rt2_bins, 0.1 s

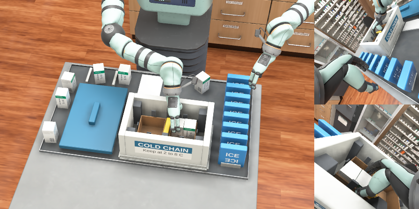R 606 98 97, 1 18 -98, 100 -2 1, 48, tips 13 9 105, 18 70 106, 3 69 105. L 449 356 200, -1 0 -100, -91 42 0, 48, tips 13 -9 105, 18 -69 106, 4 -70 106. Base. Camera 1768 199 1579, -64 -10 -76, -15 99 0

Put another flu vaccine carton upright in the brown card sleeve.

0 128 128 138 128 128 128 91 128 127 128 128 129 128 128 129 128 128 128 128 128 128 128 104 128 128 128 128 128 128 128 128 128 128 128 128
